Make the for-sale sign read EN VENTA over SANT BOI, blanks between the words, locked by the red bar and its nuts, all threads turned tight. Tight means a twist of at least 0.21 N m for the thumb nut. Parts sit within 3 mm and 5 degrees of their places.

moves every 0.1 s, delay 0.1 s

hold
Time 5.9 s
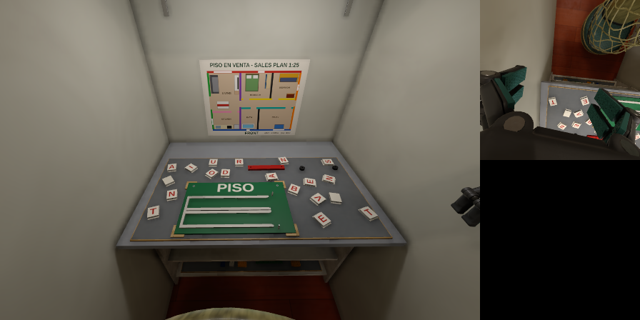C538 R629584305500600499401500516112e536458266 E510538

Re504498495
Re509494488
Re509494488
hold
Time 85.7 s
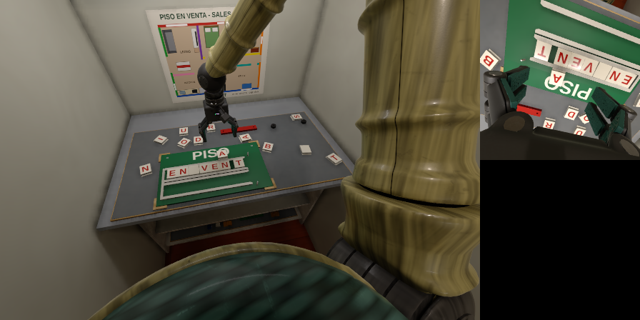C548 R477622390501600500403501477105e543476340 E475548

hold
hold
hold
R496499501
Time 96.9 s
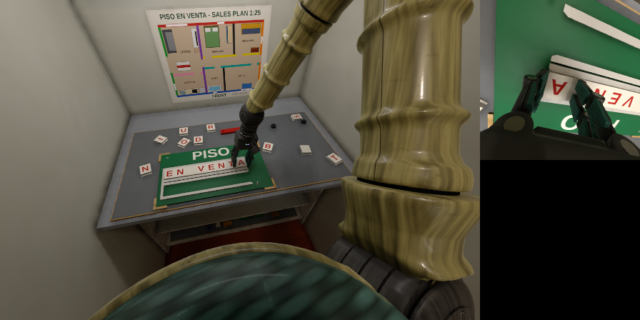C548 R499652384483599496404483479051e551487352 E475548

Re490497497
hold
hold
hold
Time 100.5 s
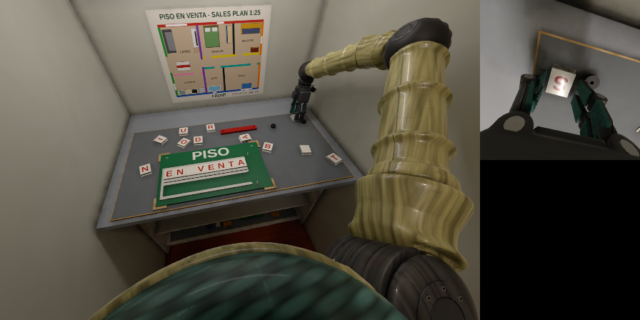C548 R579653473500600500518500402057e600538369 E475548

hold
hold
R502500500
R504500501
R503502501
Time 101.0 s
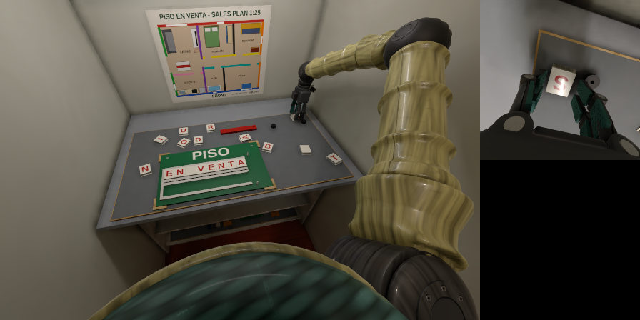C548 R580653474500600500518500402057e600538369 E475548

R501505500
R500505500
R500504499501500500483
hold
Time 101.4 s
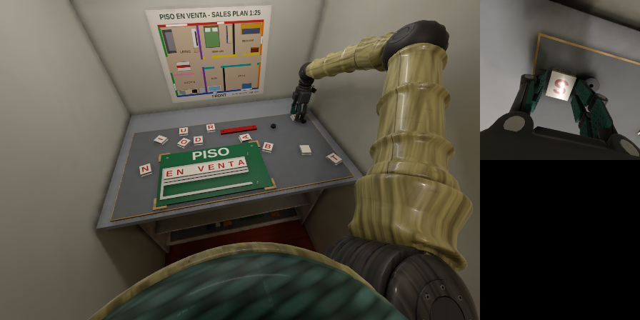C548 R580655474500600500518500402055e600539370 E475548

hold
hold
hold
R500498499
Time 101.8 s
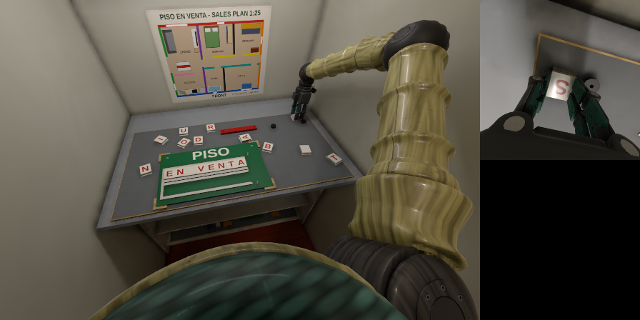C548 R580655474500600500518500402041e601539370 E475548

R500491498
R498482496500501499500
R495475493500503499500e506485491
R490476485500506500500e508480488
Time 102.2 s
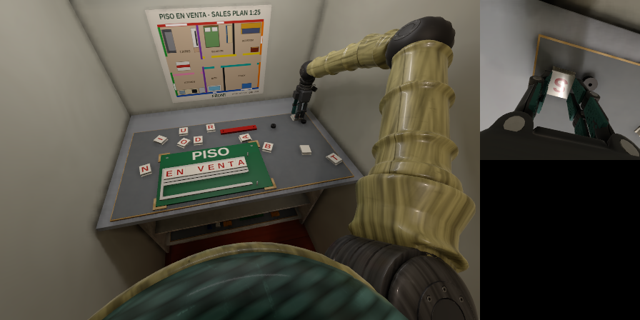C548 R580650473500600500517500401040e602535367 E475548

R491486485500506500500
R496495493
hold
hold
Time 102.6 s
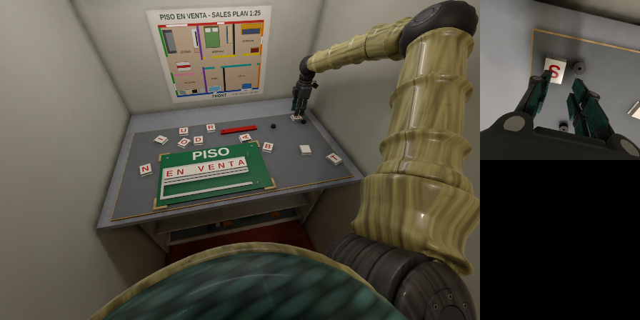C548 R578645469500600501511500401040e603530365 E475548

hold
hold
hold
hold
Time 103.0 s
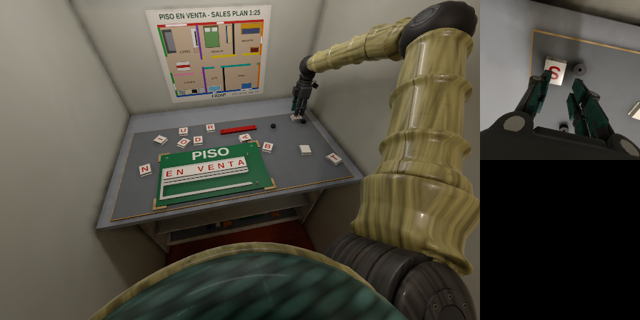C548 R578645469500600500511500401040e603530365 E475548

hold
R501494500
R502486501
R505477503
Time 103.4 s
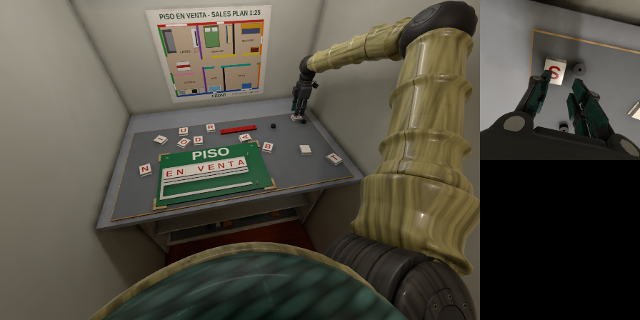C548 R578644469500600500511500401040e603529364 E475548

R509471504500500500540
R513467507500500500540
R515465508500500500540
R513469507500500500540
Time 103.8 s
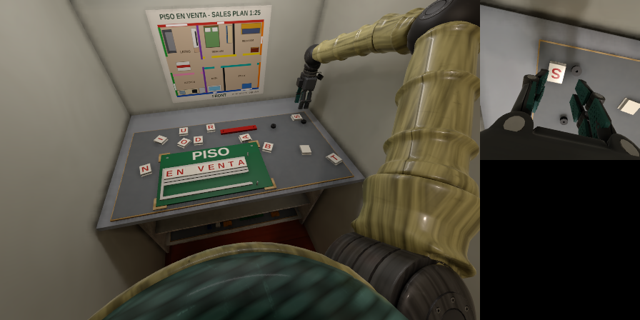C548 R582631472500600500511500401074e605526362 E475548

R510474506500500500525
R506484504
R503493502
hold
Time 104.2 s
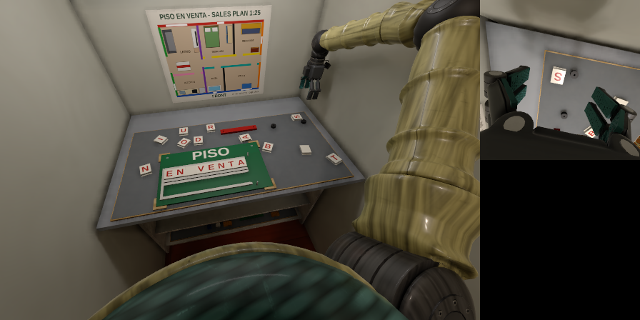C548 R587622475500600500511500401105e605525362 E475548

R500499500
hold
hold
hold
R498500499
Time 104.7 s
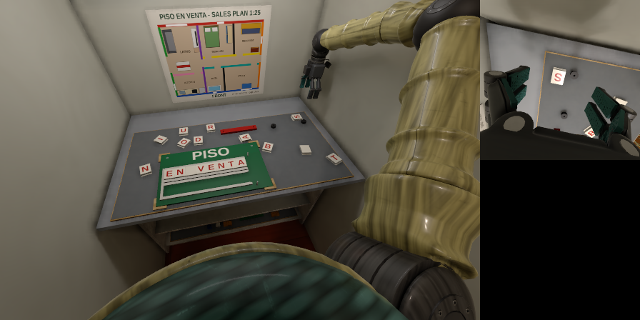C548 R587622475500600500511500401105e605525362 E475548

R497506500500499500500
R496512500500498500460
R494520501500498499460e498511506
R493526501500498500460
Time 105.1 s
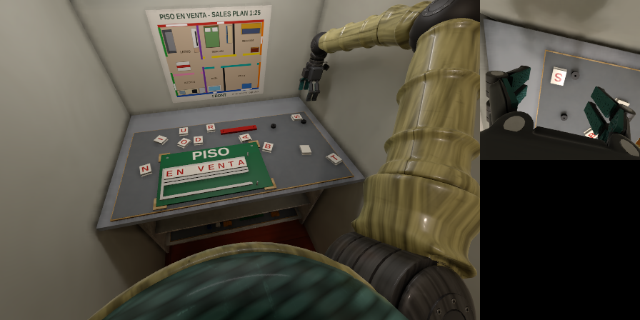C548 R585627475500600500513500401086e604527363 E475548

R492530501500497500470
R493530501500497500500
R493528500500498500500
R495525500500498500500
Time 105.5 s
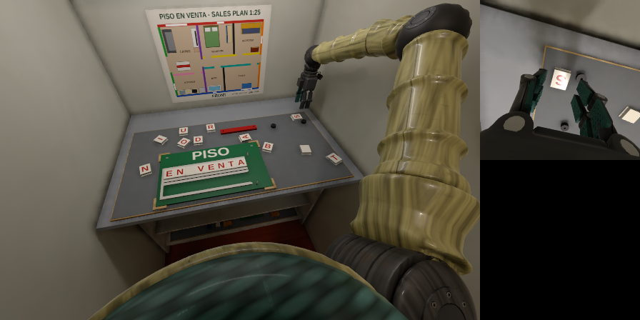C548 R583640475500600499516499401057e602533367 E475548

R497518500
R498512500
R498505500
hold
